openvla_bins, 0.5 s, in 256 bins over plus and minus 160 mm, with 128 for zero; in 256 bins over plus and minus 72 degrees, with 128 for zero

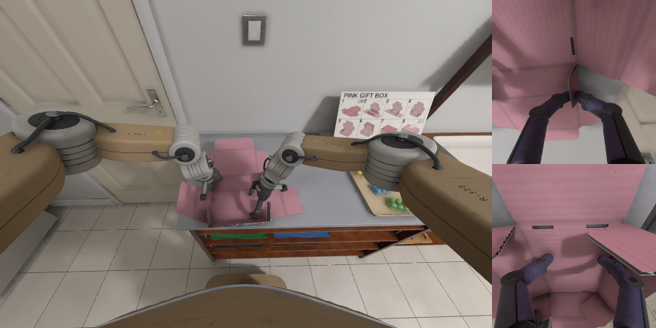R 21 151 645, -35 63 70, 3 75 -66, 70, tips 0 -41 146, 0 46 147. L -135 64 662, -1 26 97, -100 2 -1, 0, tips 0 7 146, 0 -7 146. Base. Head 0 49. Camera 605, 0 -66 -75

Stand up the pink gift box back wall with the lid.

128 128 128 128 128 128 67 128 140 127 128 106 125 129 158 115 139 128 129 0 128 128 128 128 128 128 128 128 128 128 128
